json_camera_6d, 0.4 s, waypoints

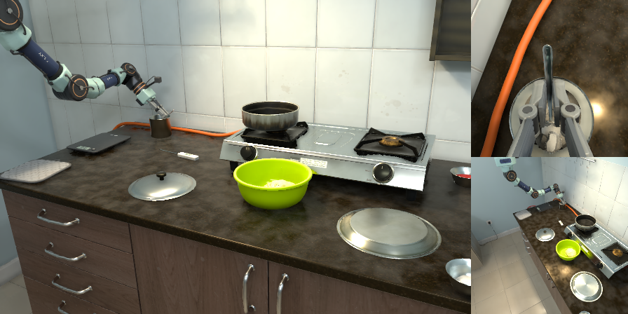R -309 -185 1837, 68 73 13, -19 35 -92, 6. Base. Camera 552, -4 -94 -35
{"arm": {"position": [-0.309, -0.185, 1.837], "rotation": [0.712, -0.596, -0.372, -0.191, 0.345, -0.919], "gripper": 0.006}, "base": [0.000, 0.000, 0.000]}

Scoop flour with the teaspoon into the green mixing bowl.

{"arm": {"position": [-0.293, -0.194, 1.829], "rotation": [0.874, -0.365, -0.322, -0.194, 0.344, -0.919], "gripper": 0.000}, "base": [0.000, 0.000, 0.000]}
